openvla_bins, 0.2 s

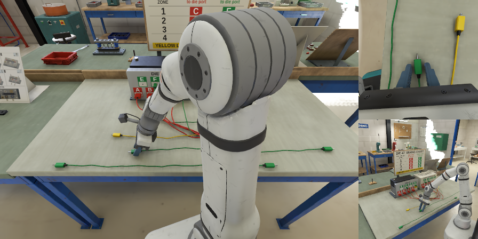R -171 122 656, -43 70 57, -14 -67 73, 28. Base. Camera 550, 0 -74 -68

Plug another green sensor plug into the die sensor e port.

128 128 128 128 128 128 2 128 128 128
